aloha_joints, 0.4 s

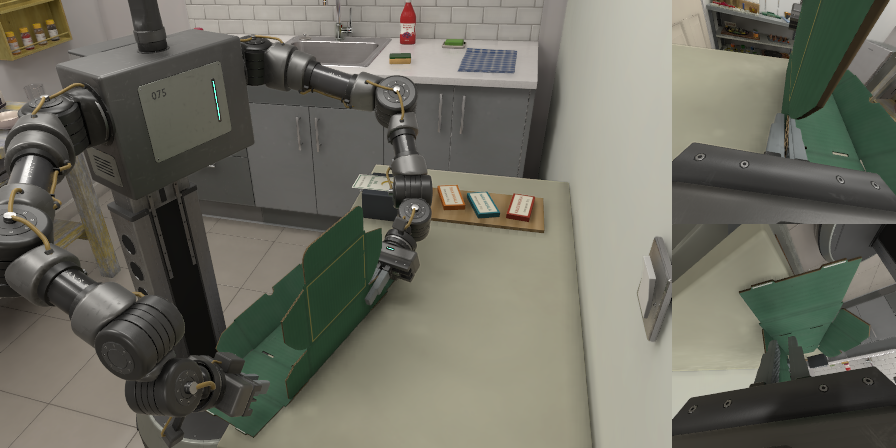R joints 86 40 -104 58 -59 51 22, 606 -297 59, -7 72 -69, -100 -9 1, 14. L joints 79 22 -121 74 14 29 -103, 614 -6 46, 9 -94 -34, -100 -9 -2, 3. Torso joints 743. Base. Camera 1109 -656 734, -55 64 -53, 77 63 -5
[1.384, 0.392, -2.120, 1.287, 0.244, 0.500, -1.791, 0.02, 1.495, 0.705, -1.816, 1.013, -1.023, 0.884, 0.384, 0.12, 0.743, 0.000, 0.000, 0.000]

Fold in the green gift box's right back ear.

[1.386, 0.392, -2.123, 1.293, 0.244, 0.494, -1.796, 0.00, 1.462, 0.389, -2.140, 0.489, -0.810, 1.255, 0.441, 0.12, 0.744, 0.000, 0.000, 0.000]
